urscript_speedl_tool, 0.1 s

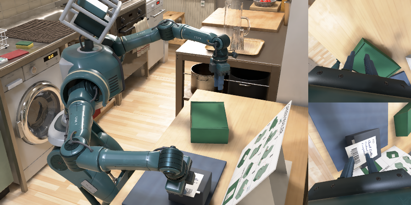R 78 770 878, 22 83 51, 32 -56 77, 33. L 279 722 1491, 1 100 0, 30 0 -95, 28. Base. Camera 1682, -1 47 88, 100 2 0

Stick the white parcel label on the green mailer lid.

speedl(in_tool([0.000, 0.000, 0.000, 0.00, 0.00, 0.00]), a=5) # right
rq_move(176) # right
speedl(in_tool([0.000, 0.000, 0.000, 0.00, 0.00, 0.00]), a=5) # left
rq_move(190) # left
set_base([0.000, 0.000, 0.00])
